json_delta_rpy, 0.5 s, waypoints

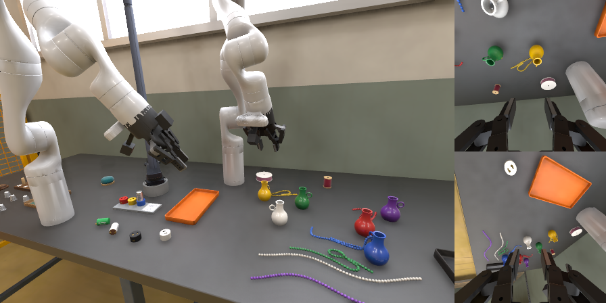R 344 63 233, 0 57 -82, -92 32 22, 35. L 286 365 216, -31 39 -87, -79 -62 0, 46. Camera 883 -5 397, -90 34 -28, 36 93 -5

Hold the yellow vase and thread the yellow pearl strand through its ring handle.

{"done": true}
